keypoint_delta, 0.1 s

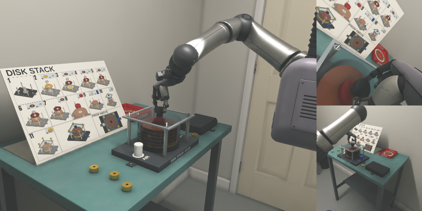R 19 235 821, 1 100 0, -54 0 84, 25, tips 13 13 104, 13 65 106, 5 36 60, -8 35 52. Base. Camera 388, 1 27 96, 100 -5 0

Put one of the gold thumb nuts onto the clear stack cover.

R489478490506499499495499502t499500500i500500500m500500501r500499502 B500500500
